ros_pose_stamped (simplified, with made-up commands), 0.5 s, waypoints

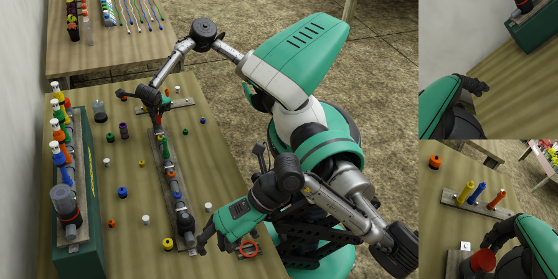R 497 -302 78, 1 -5 -100, -42 -91 5, 26, tips 13 25 124, 23 66 125, 6 65 126, -10 43 56, -22 42 51. L 444 399 273, 0 0 -100, -100 0 0, 96, tips 15 12 123, 24 -105 124, 6 -106 125, -10 -40 66, -21 -39 59. Base. Camera 611 865 1001, -19 -72 -67, -96 27 -1
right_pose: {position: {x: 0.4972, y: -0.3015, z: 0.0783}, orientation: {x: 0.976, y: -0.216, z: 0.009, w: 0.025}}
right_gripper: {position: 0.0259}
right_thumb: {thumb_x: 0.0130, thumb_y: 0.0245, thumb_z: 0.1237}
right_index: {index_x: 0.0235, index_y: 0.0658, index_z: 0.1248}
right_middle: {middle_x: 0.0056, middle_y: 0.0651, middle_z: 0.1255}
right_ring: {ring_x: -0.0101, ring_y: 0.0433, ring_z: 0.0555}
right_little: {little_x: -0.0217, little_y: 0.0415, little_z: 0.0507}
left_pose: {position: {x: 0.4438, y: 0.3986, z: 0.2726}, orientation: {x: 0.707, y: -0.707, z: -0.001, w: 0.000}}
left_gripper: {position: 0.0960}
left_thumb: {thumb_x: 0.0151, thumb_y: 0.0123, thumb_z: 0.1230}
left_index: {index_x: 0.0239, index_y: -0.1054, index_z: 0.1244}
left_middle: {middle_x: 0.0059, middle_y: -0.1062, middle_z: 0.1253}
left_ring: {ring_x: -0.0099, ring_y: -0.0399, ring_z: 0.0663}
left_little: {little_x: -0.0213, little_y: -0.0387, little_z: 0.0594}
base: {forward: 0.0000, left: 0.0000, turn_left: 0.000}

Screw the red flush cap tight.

right_pose: {position: {x: 0.4975, y: -0.3005, z: 0.0799}, orientation: {x: 0.993, y: -0.119, z: 0.010, w: 0.024}}
right_gripper: {position: 0.0301}
right_thumb: {thumb_x: 0.0131, thumb_y: 0.0215, thumb_z: 0.1231}
right_index: {index_x: 0.0230, index_y: 0.0690, index_z: 0.1245}
right_middle: {middle_x: 0.0056, middle_y: 0.0673, middle_z: 0.1252}
right_ring: {ring_x: -0.0104, ring_y: 0.0428, ring_z: 0.0556}
right_little: {little_x: -0.0213, little_y: 0.0415, little_z: 0.0507}
left_pose: {position: {x: 0.4432, y: 0.3989, z: 0.2727}, orientation: {x: 0.707, y: -0.707, z: 0.000, w: 0.000}}
left_thumb: {thumb_x: 0.0150, thumb_y: 0.0120, thumb_z: 0.1231}
left_index: {index_x: 0.0231, index_y: -0.1057, index_z: 0.1242}
left_middle: {middle_x: 0.0060, middle_y: -0.1062, middle_z: 0.1253}
left_ring: {ring_x: -0.0100, ring_y: -0.0400, ring_z: 0.0662}
left_little: {little_x: -0.0210, little_y: -0.0387, little_z: 0.0593}
base: {forward: 0.0001, left: 0.0002, turn_left: 0.000}
